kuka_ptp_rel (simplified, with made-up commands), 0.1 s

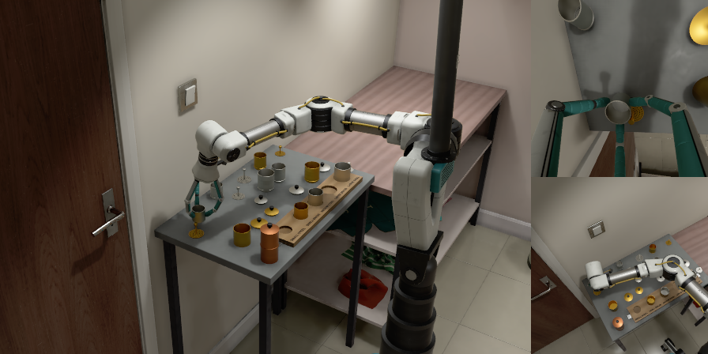R joints 91 5 -91 77 75 -85 -67, 693 103 61, 22 -1 -98, -74 65 -17, 37, tips 0 -25 198, 20 13 198, -21 14 199. Torso joints 320. Base. Camera -366 1523 1223, 43 -75 -51, -87 -50 0

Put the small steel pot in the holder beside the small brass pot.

PTP_REL {A1 0.02, A2 2.42, A3 0.37, A4 5.08, A5 0.69, A6 -0.98, A7 2.48}
GRIP(21.8)
